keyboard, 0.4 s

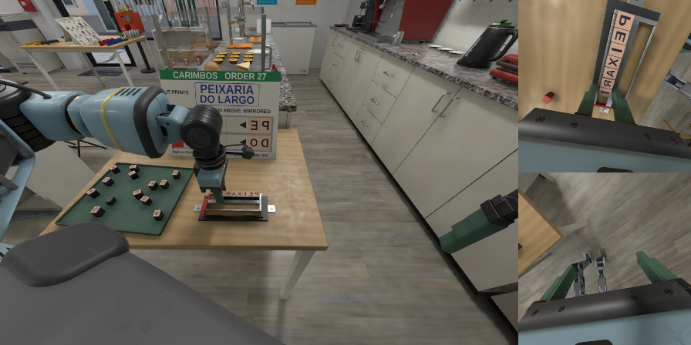R 308 226 70, 0 100 0, 91 0 -41, 110. L -108 387 301, 0 100 0, -1 0 -100, 29. Base. Camera 440, 0 71 70, 100 0 0

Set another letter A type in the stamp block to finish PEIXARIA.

L> r2 z5
